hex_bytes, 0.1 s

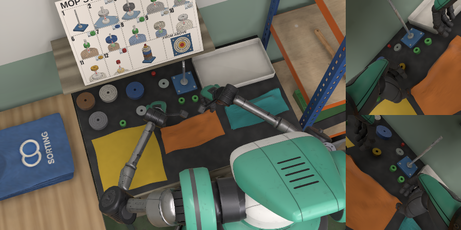R 79 1644 772, 4 99 -12, -53 13 84, 26, tips 15 26 124, 21 67 125, 4 67 125, -12 68 122, -28 69 110. L -102 1643 715, 5 99 -13, 7 -13 -99, 26, tips 15 -26 124, 21 -67 125, 4 -68 125, -13 -68 121, -27 -70 109. Base. Camera 1709, -4 91 41, 100 4 0

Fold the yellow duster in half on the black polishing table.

80D7EB7DB7C57F2802BAC8008008008008008008008008008008008008008008008098197DA8347FB805BA3800800800800800800800800800800800800800800800800800800
